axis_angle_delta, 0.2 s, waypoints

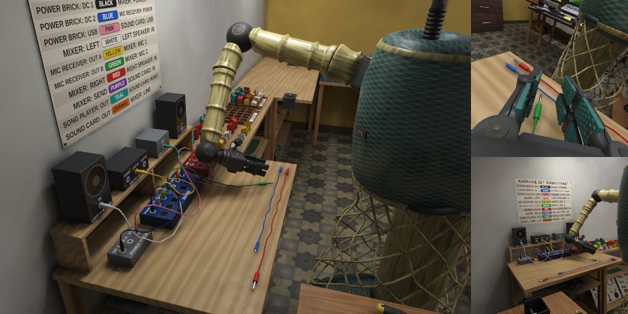R 445 -260 89, -93 -6 -37, -7 100 0, 34. Base. Camera 736 912 762, -14 -87 -46, -99 15 2

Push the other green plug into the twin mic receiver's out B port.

position: -0.3 -0.1 -1.8; rotation: 0.06 0.24 0.97 0.3
base: 0.0 0.0 0.0
